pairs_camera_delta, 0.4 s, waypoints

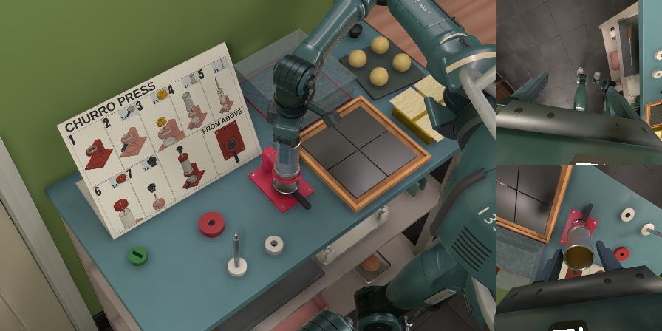R 84 -43 1355, 1 58 82, -26 79 -56, 62. L 93 336 963, 0 58 81, -8 -81 58, 110. Base. Camera 1242, 0 -58 -81

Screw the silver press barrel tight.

R: position x=-1 y=-1 z=+0 grip=-41 | base forward=+0 left=+0 turn_left=+0.0
